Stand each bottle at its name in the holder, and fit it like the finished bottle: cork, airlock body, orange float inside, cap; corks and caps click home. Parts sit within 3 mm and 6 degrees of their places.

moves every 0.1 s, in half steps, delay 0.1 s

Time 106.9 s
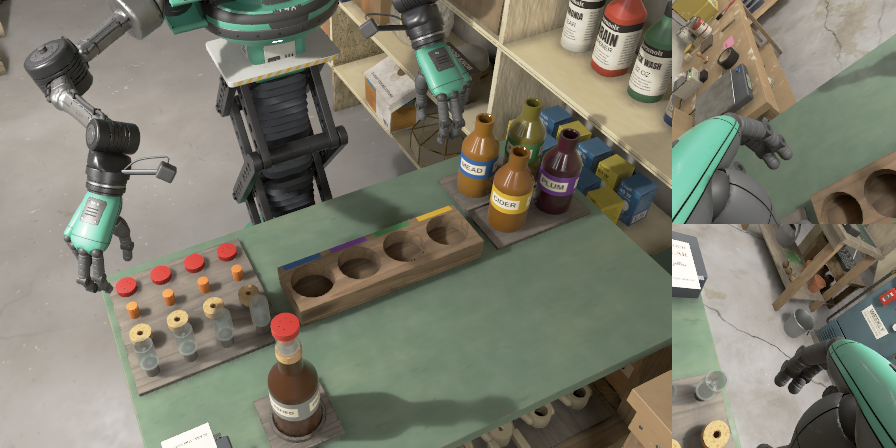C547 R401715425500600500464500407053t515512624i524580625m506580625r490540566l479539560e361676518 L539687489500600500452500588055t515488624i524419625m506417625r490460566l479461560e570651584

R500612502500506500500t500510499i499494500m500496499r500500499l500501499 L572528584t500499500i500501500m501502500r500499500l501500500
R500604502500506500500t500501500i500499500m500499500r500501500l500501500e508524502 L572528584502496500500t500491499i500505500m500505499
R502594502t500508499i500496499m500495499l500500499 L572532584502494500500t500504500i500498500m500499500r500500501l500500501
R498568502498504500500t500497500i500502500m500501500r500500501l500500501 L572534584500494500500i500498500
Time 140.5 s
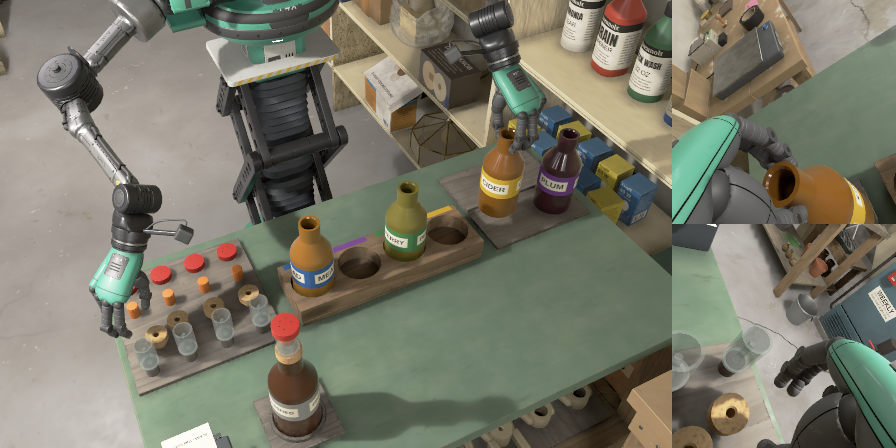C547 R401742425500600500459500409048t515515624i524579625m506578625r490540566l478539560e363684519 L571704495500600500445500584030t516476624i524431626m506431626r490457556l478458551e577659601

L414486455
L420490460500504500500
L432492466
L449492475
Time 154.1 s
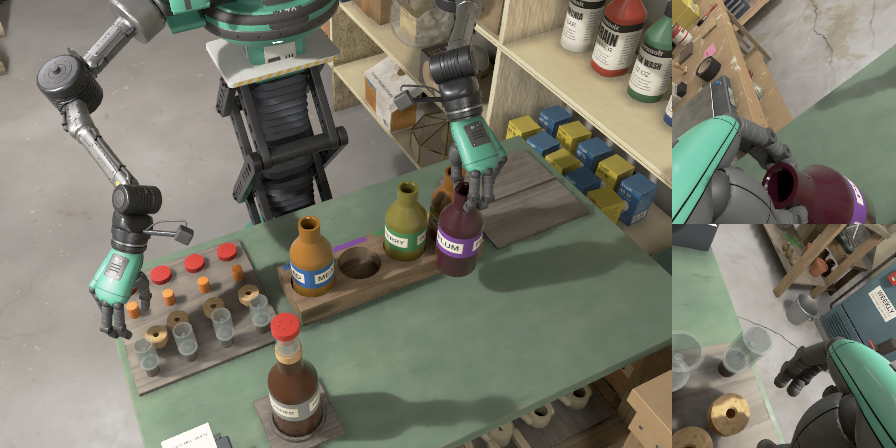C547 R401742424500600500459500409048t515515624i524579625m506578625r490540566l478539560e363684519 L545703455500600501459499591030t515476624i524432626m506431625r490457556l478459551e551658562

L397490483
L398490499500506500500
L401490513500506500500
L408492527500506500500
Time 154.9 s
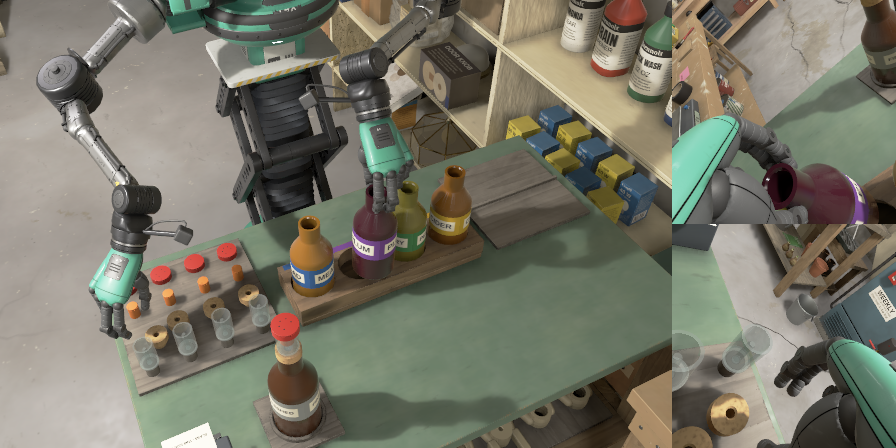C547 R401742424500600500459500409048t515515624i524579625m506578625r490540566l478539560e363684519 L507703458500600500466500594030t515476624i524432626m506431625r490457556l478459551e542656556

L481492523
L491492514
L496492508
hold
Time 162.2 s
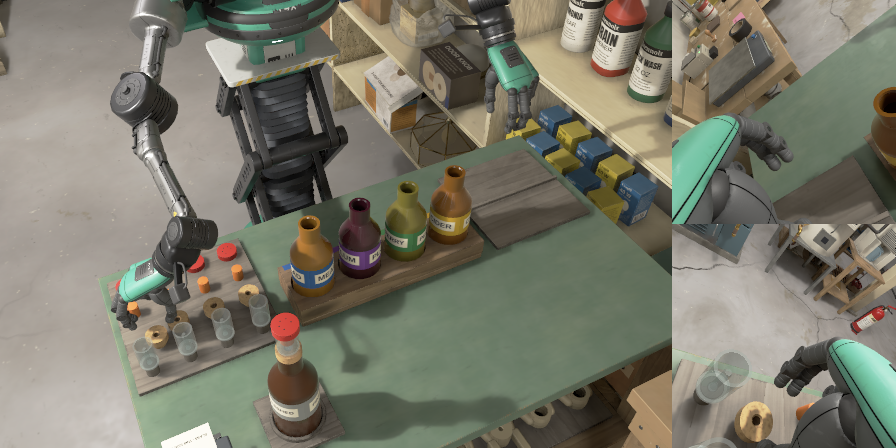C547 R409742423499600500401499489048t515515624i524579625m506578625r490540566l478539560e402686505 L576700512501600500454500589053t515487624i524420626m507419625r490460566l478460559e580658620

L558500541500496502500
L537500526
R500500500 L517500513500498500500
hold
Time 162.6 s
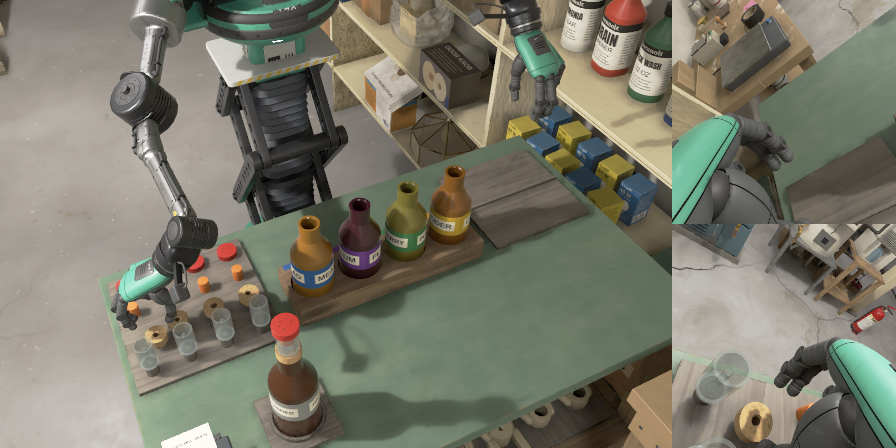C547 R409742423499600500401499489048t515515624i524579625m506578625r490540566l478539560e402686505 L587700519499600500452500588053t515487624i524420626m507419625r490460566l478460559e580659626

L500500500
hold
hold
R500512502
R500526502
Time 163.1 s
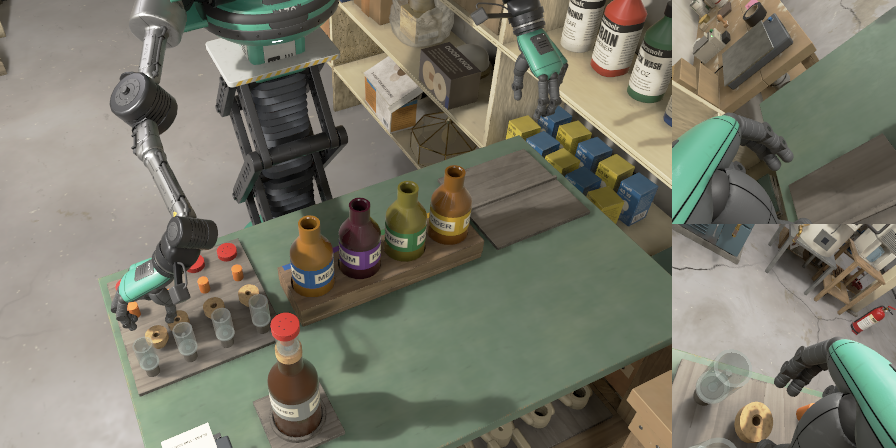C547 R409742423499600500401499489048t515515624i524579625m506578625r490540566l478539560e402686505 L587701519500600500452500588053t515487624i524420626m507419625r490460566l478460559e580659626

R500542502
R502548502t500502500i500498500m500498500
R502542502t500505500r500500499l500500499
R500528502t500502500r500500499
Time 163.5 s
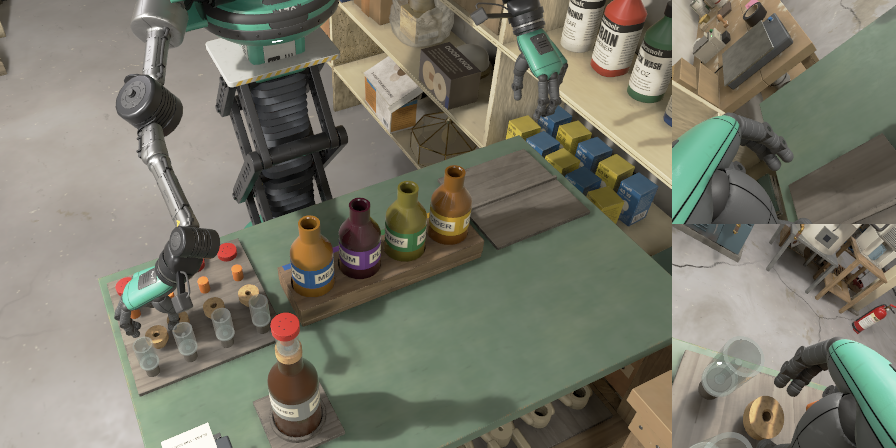C547 R409751424499600501401499489047t515516624i524578625m506578625r490540566l478539560e406688506 L587701519500600500452500588053t515487624i524420626m507419625r490460566l478460559e580659626

R500512500t500504500i500498500m500499500
Rt500499500i500500501m500500501r500500501l501500500
Ri500501500r500500501
Rt500501500i500498500m500498500
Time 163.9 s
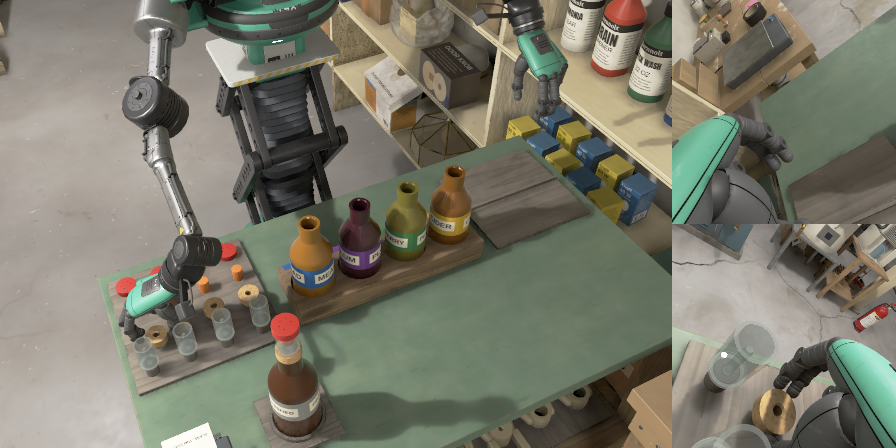C547 R409753424499600500401499489044t515518624i524577626m506577626r490540566l479539559e406688506 L587701519500600500452500588053t515487624i524420626m507419625r490460566l478460559e580659626

Rt500504501i500494500m500494500
Ri500495500
Rt500504500i500495500m500495500
Rt500505500i500494500m500495500
Rt500500499i500499500m500494500
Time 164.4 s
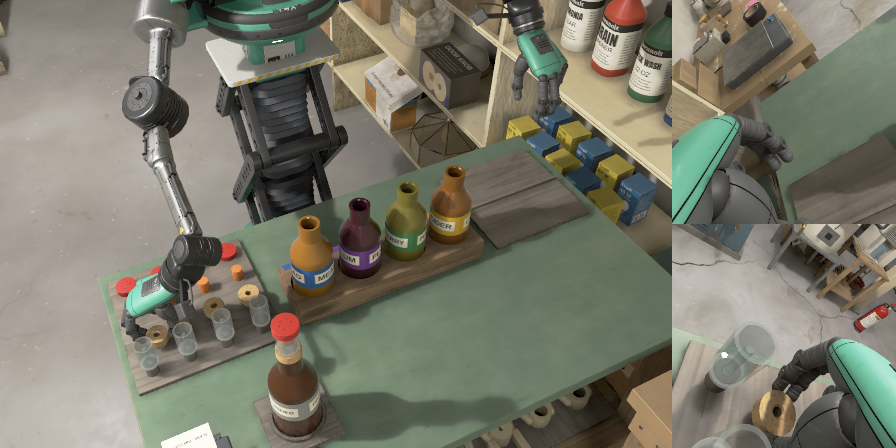C547 R409753424499600500401499489035t515521625i524572626m506571626r490540566l479539559e406688506 L587701519500600500452500588053t515487624i524420626m507419625r490460566l478460559e580659626

Rt500503499i500498499m500499499
Rt501509498i500497499m500498499r500500498l500500499
Rt501515497i499495499m500497498r500500497l500500497
Rt501515497i499494499m500495498
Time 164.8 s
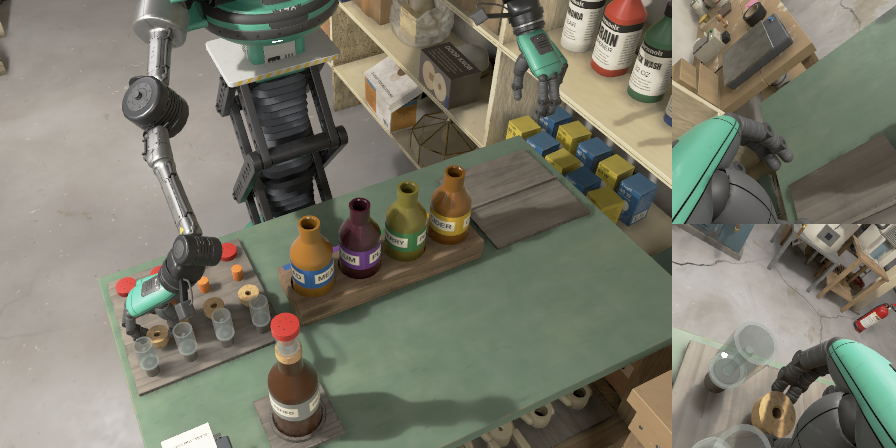C547 R409753424499600500401499489034t515521624i524570625m506569625r490540566l479539559e406688506 L587701519500600500452500588053t515487624i524420626m507419625r490460566l478460559e580659626

Ri499493499m500494498r500500497
Rr500500497l501501498
Rl501501498
Rr500500497l501501498
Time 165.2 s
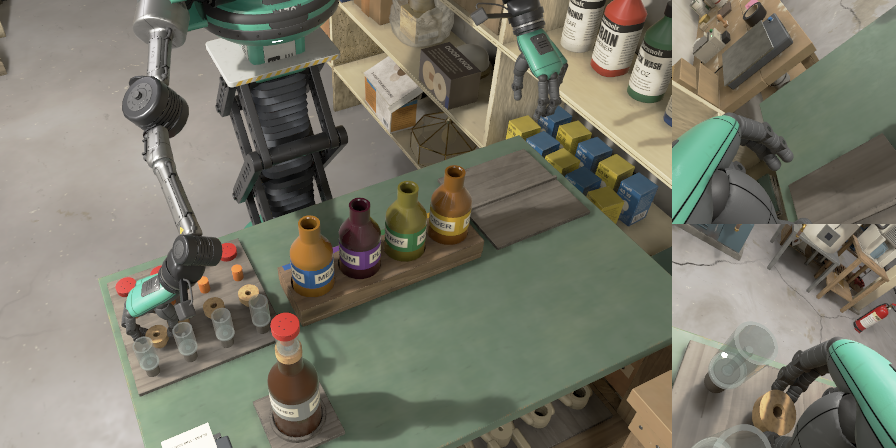C547 R409753424499600500401499489032t515523624i524571626m507570625r490540561l479540555e406688506 L587701519500600500452500588053t515487624i524420626m507419625r490460566l478460559e580659626

Ri499493498r500500497l500500498
hold
R502494500r500501497l500500498
R504484502500498498500
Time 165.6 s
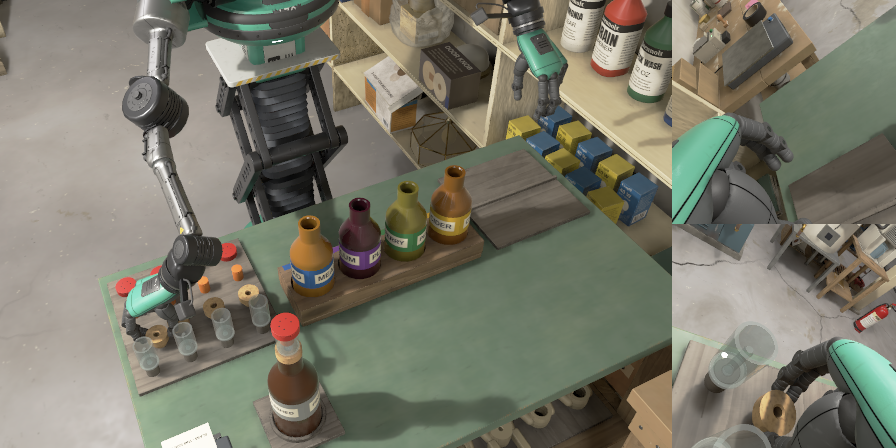C547 R409753424499600500401499489032t515523624i524570625m507570625r491540558l479540553e406688506 L587701519500600500452500588053t515487624i524420626m507419625r490460566l478460559e580659626

R512464505500492498500
R521442511500484500500r499501499l500501499
R537424520500474500500e440494503
R551412527500466500500
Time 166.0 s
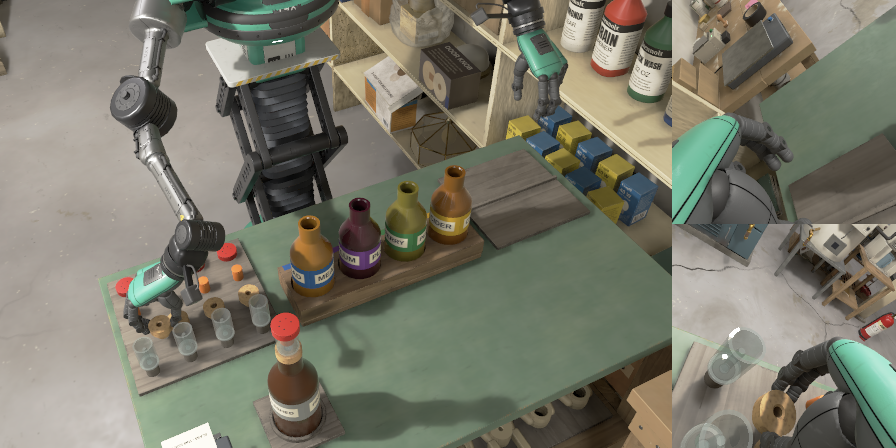C547 R413743426500600500402500479032t515523624i524570625m507570625r490541557l479541552e397688506 L587701519500600500452500588053t515487624i524420626m507419625r490460566l478460559e580659626

R560410531502462500500t502513498r500502499l500501499
R570414534502460500500
R576420534502460498500
R580424534502460498500
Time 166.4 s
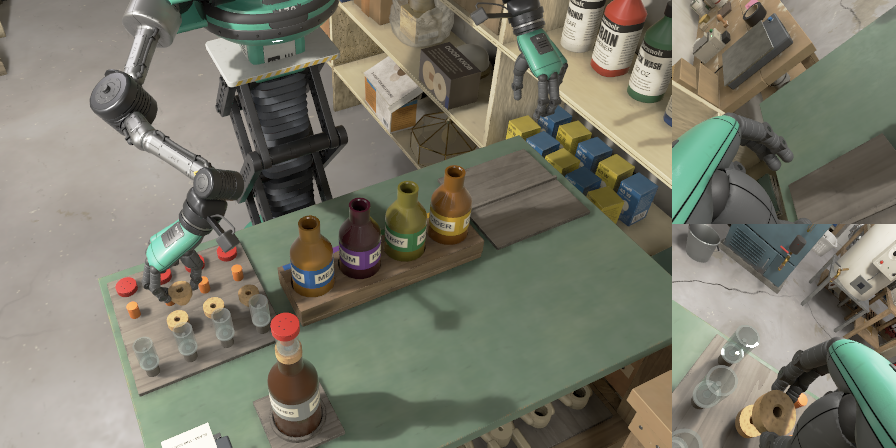C547 R426725432500600500411499454032t515523624i524570625m507569625r490543556l478542551e391686507 L587701519500600500452500588053t515487624i524420626m507419625r490460566l478460559e580658626

R584432537502460500500
R588438539502460500500e515482491
R592444541500460500500e519482491
R594448541500460498500e526484491
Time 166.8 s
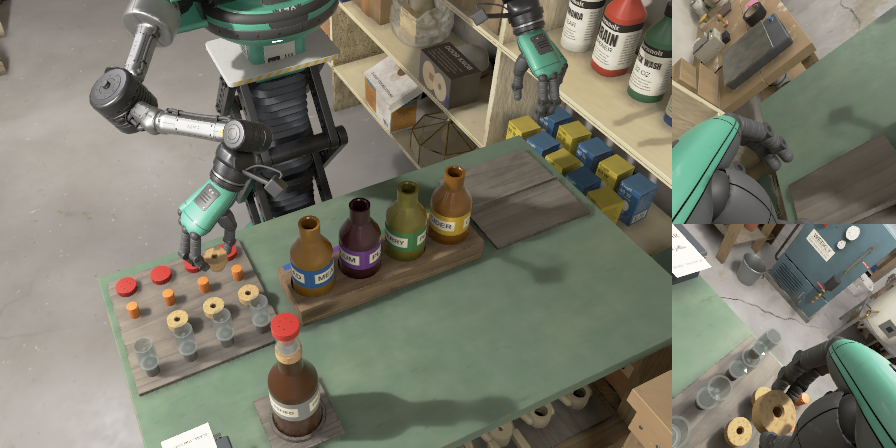C547 R444713439499600500428499431032t515523624i524570625m507569625r490543556l478542551e394683505 L587701519500600500452500588053t515487624i524420626m507419625r490460566l478460559e580659626

R598454541502460498500e534488492
R600458541502460498500e540488492
R600466543500460500500e544490492
R602468543500460500500e548486495
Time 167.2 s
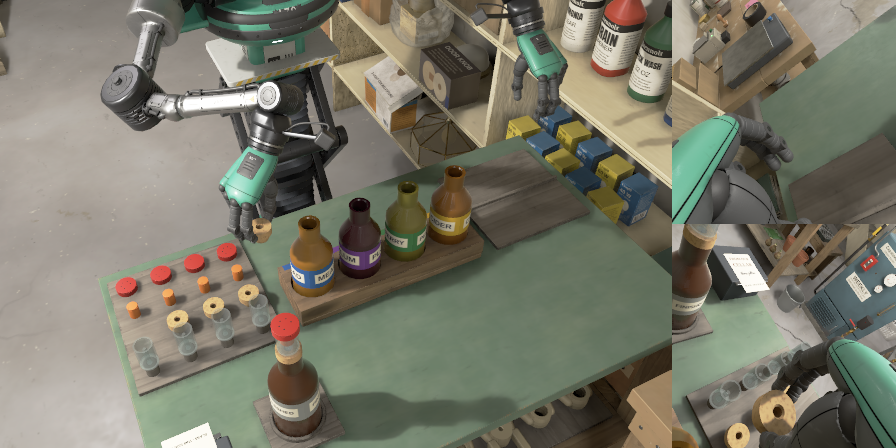C547 R464704447500600500449500414032t515523624i524570625m507569625r490543556l478542551e401680503 L587701519500600500452500588053t515487624i524420626m507419625r490460566l478460559e580659626

R602474543500460500500
R602474543500458498500
R602480543502458498500
R602484541502460498500
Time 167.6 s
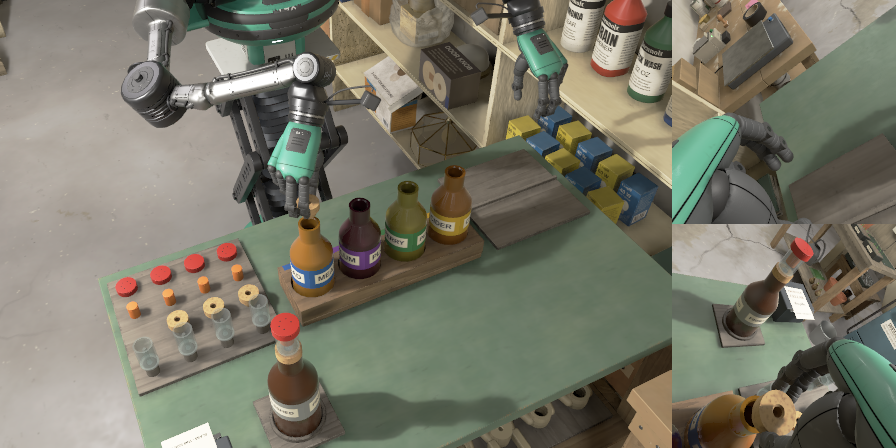C547 R481700455499600500473500404032t515523624i524570625m507569625r490543556l478542551e409678503 L587701519500600500452500588053t515487624i524420626m507419625r490460566l478460559e580659626

R602488541500460500500
R602490541500460500500
R600494541500460498500e554486509
R598498541500460498500
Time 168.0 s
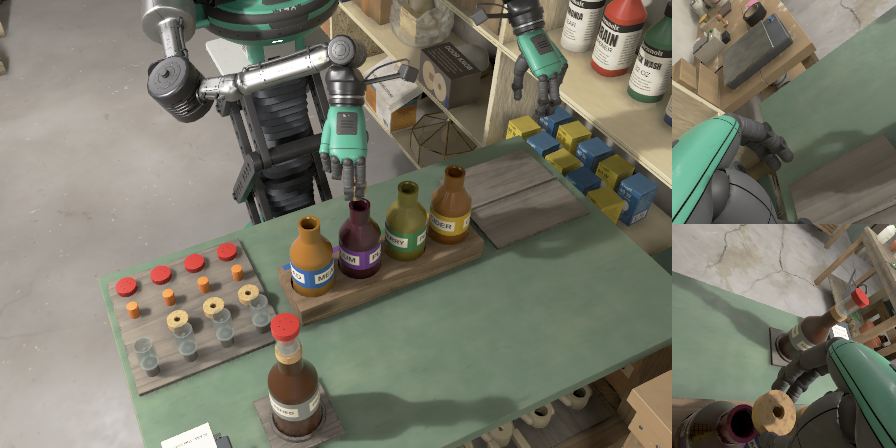C547 R505698464499600501503501400032t515523624i524570625m507569625r490543556l478542551e424676504 L587701519500600500452500588053t515487624i524420626m507419625r490460566l478460559e580659626

R594498539500460498500
R590502539500460498500
R586504537500460498500
R584506537500460498500
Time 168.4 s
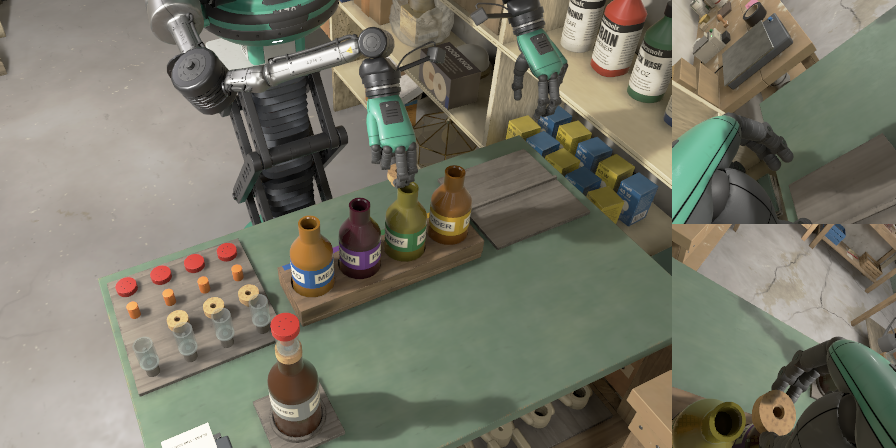C547 R523698471499600501531501405032t515523624i524570625m507569625r490543556l478542551e434674507 L587701519500600500452500588053t515487624i524420626m507419625r490460566l478460559e580659626

R580506534500460498500
R574508532500460498500
R569510528500460500500e535484518
R561510525500464498500e527478513
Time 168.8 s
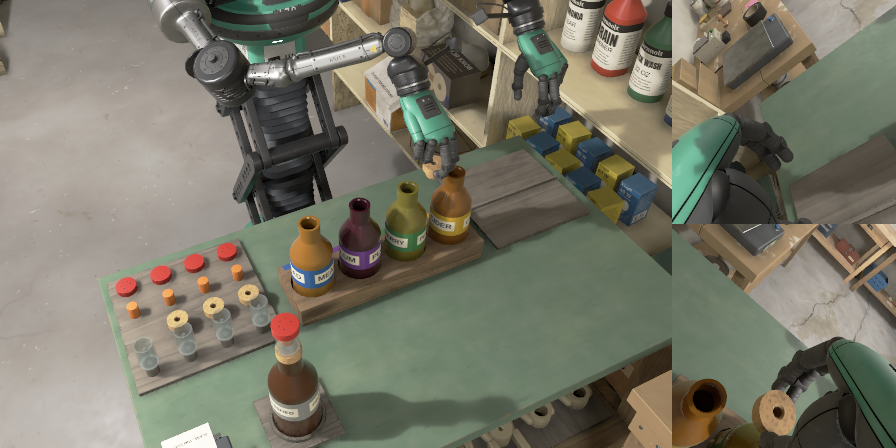C547 R539700478499600501556501417032t515523624i524570625m507569625r490543556l478542551e443673512 L587701519500600500452500588053t515487624i524420626m507419625r490460566l478460559e580659626

R547506519500470498500e520476509
R529504512500480498500e512482505
R516502505500488498500
hold
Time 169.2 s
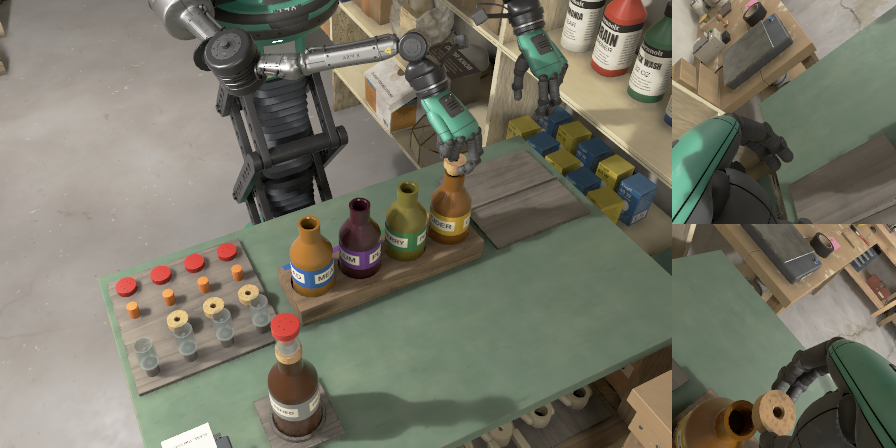C547 R546701480499600500568501427032t515523624i524570625m507569625r490543556l478542551e446669513 L587701519500600500452500588053t515487624i524420626m507419625r490460566l478460559e580659626

hold
hold
hold
R500502504
R500504506498500500500e498492496
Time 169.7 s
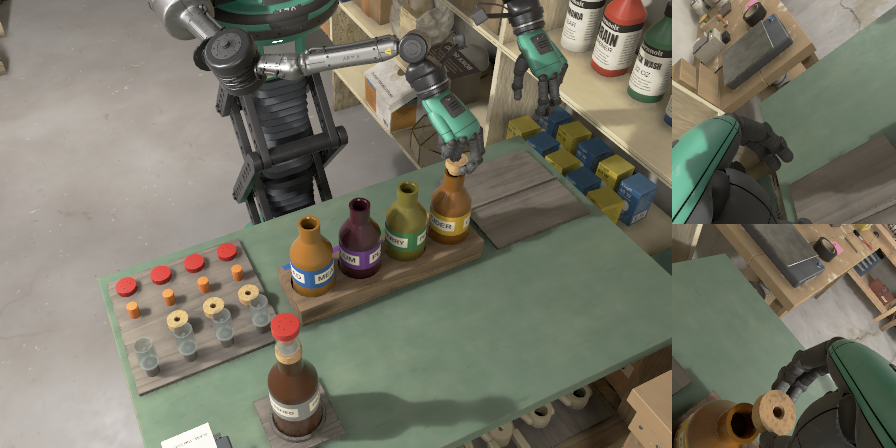C547 R546701481500600501569500427032t515523624i524570625m507569625r490543556l478542551e446669513 L587701519500600500452500588053t515487624i524420626m507419625r490460566l478460559e580659626

R501508512e496490496
R501510514498500500500e496492496
R501518516e496500498
R499522510e496502498
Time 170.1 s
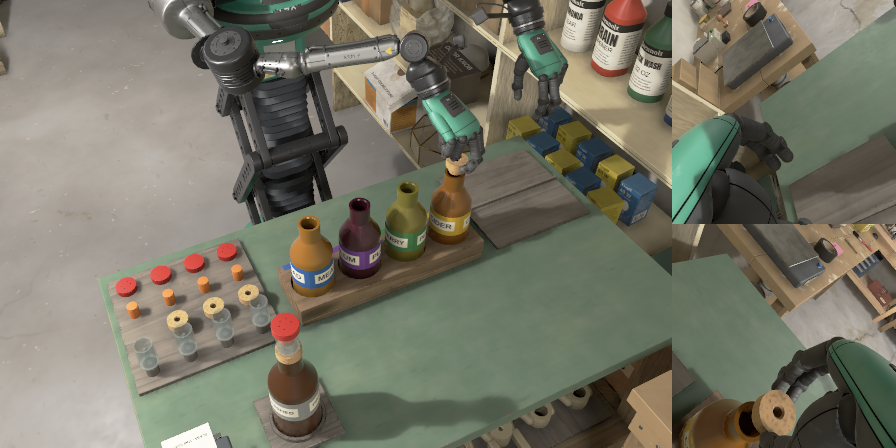C547 R547703483500600499569499427032t515523624i524570625m507569625r490543556l478542551e446668512 L587701519500600500452500588053t515487624i524420626m507419625r490460566l478460559e580659626

R500524506e498500498
R500524502e498498498
R500518500
R500510500
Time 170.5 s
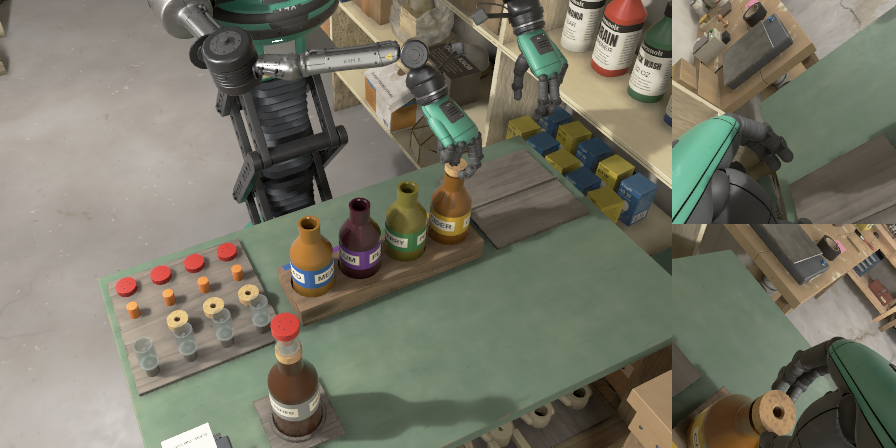C547 R547708484500600499569500427032t515523624i524570625m507569625r490543556l478542551e445668512 L587701519500600500452500588053t515487624i524420626m507419625r490460566l478460559e580658626

hold
hold
R500504500
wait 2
Rt501507499i500497500m500497500
Rt500499500i500499500m500499500
Ri500501500m500501500
Rt500498500i500502500m500502500
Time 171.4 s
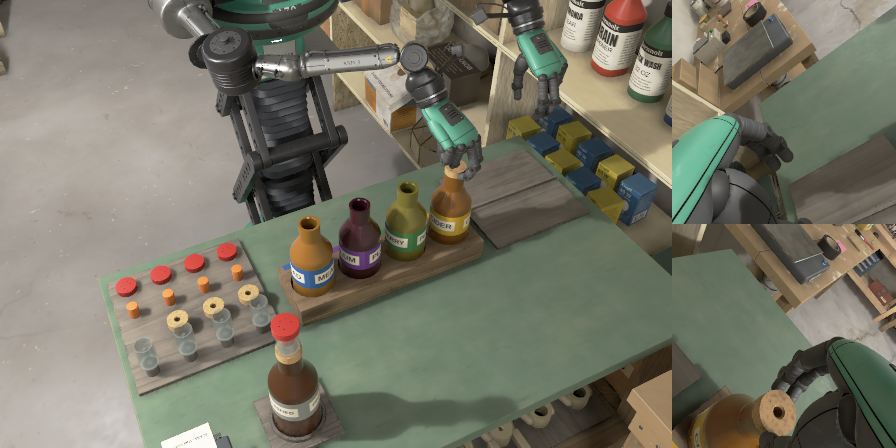C547 R547708484500600499569499427034t515521625i524571625m507570625r490543556l478542551e445668512 L587701519500600500452500588053t515487624i524420626m507419625r490460566l478460559e580658626

Rt500498500i500503500m500503500
Rt500498500i500503500m500503500
Rt500494500i500506500m500507500r500498504l500498503
Rt500495500r500499504l500499503
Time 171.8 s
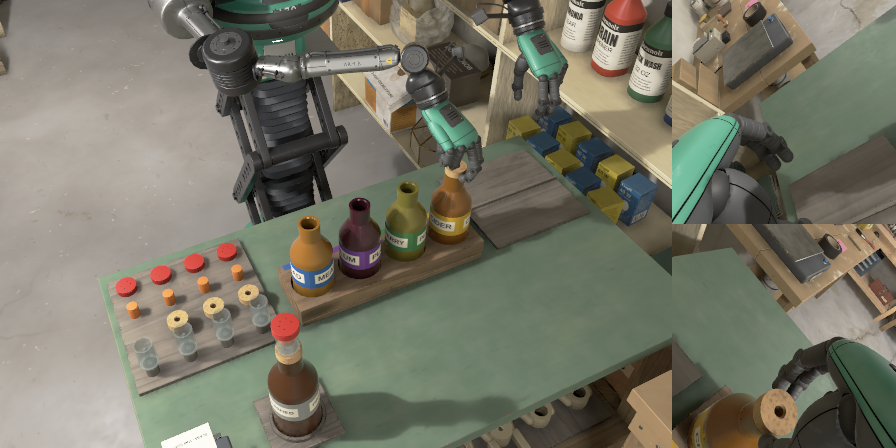C547 R547709484500600499569500427039t515519625i524574625m507573625r490543556l478542551e445668512 L587701519500600500452500588053t515487624i524420626m507419625r490460566l478460559e580658626

Rr500498507l501498506
Rt500499500l500499504
Rr500500504l500500503
Rr500500502l500500502
